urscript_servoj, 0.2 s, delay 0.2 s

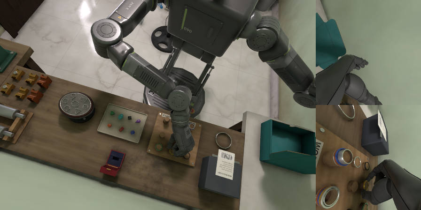R joints 98 4 -96 89 -133 55 -161, 550 145 27, 51 -15 -85, 32 95 2, 12, tips 15 27 124, 15 65 126, 7 44 69, -10 41 61, -22 40 55. L joints 18 65 62 143 73 -90 141, 358 385 378, 85 -51 10, -51 -77 38, 96, tips 15 12 123, 21 -106 124, 4 -106 125, -13 -107 122, -28 -104 102. Torso joints 188. Camera 686 82 685, -38 -11 -92, -48 87 9
servoj([1.7145, 0.0744, -1.6835, 1.5572, -2.3280, 0.9646, -2.8014]) # right
rq_move(223) # right
set_thumb([0.015, 0.027, 0.124]) # right
set_index([0.015, 0.065, 0.126]) # right
set_middle([0.007, 0.044, 0.069]) # right
set_ring([-0.010, 0.041, 0.061]) # right
set_little([-0.022, 0.040, 0.055]) # right
servoj([0.3106, 1.1282, 1.0778, 2.4906, 1.2725, -1.5726, 2.4646]) # left
rq_move(0) # left
set_thumb([0.015, 0.012, 0.123]) # left
set_index([0.021, -0.106, 0.124]) # left
set_middle([0.004, -0.106, 0.125]) # left
set_ring([-0.013, -0.107, 0.122]) # left
set_little([-0.028, -0.104, 0.102]) # left
set_torso([0.188])

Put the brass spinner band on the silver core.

servoj([1.7418, 0.0777, -1.6685, 1.5869, -2.3053, 0.9930, -2.7945]) # right
rq_move(255) # right
set_thumb([0.015, 0.032, 0.124]) # right
set_index([0.015, 0.061, 0.125]) # right
set_middle([0.007, 0.044, 0.068]) # right
set_ring([-0.010, 0.040, 0.061]) # right
set_little([-0.021, 0.040, 0.055]) # right
